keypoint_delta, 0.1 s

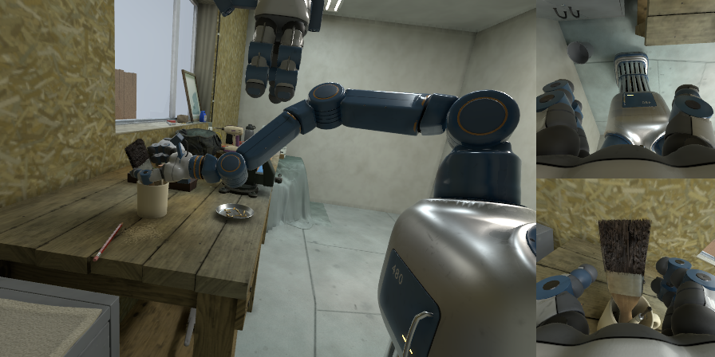R -284 170 678, -99 7 10, 7 -35 93, 68, tips 0 -46 114, 15 45 116, -15 45 116. L 4 -30 366, 0 100 0, 7 0 100, 115, tips 0 72 116, 15 -71 117, -15 -71 117. Camera 325, 3 24 97, 99 -13 0

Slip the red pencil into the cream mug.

R533488497499503496500500505t500500500i500500499m500500499 L501500500
